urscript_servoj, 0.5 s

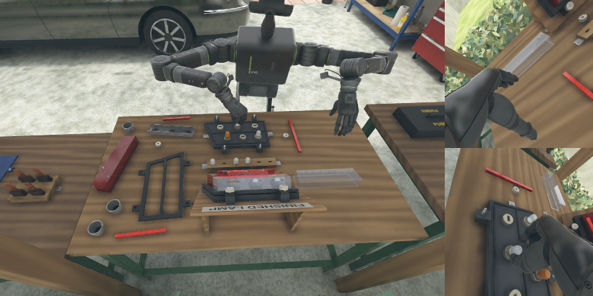R joints 100 56 -85 124 92 -58 1, 414 -108 58, 1 -1 -100, 37 93 -1, 7, tips 15 31 124, 16 60 125, 7 45 63, -10 43 56, -22 42 51. L joints 114 75 -84 124 76 -80 50, 463 300 136, 0 0 -100, -100 1 0, 96, tips 15 12 123, 21 -106 124, 4 -106 125, -13 -107 122, -28 -104 102. Torso joints 177. Base. Camera 1169 -103 783, -63 -7 -77, -10 100 -1
servoj([1.7511, 0.9728, -1.4839, 2.1728, 1.6121, -1.0072, 0.0109]) # right
rq_move(237) # right
set_thumb([0.015, 0.031, 0.124]) # right
set_index([0.016, 0.060, 0.125]) # right
set_middle([0.007, 0.045, 0.063]) # right
set_ring([-0.010, 0.043, 0.056]) # right
set_little([-0.022, 0.042, 0.051]) # right
servoj([1.9940, 1.3021, -1.4740, 2.1720, 1.3270, -1.3920, 0.8804]) # left
rq_move(0) # left
set_thumb([0.015, 0.012, 0.123]) # left
set_index([0.021, -0.106, 0.124]) # left
set_middle([0.004, -0.106, 0.125]) # left
set_ring([-0.013, -0.107, 0.122]) # left
set_little([-0.028, -0.104, 0.102]) # left
set_torso([0.177])
set_base([0.000, 0.000, 0.0000])

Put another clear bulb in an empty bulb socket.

servoj([1.7492, 0.9738, -1.4849, 2.1753, 1.6083, -1.0050, 0.0124]) # right
rq_move(233) # right
set_thumb([0.015, 0.030, 0.124]) # right
set_index([0.015, 0.062, 0.125]) # right
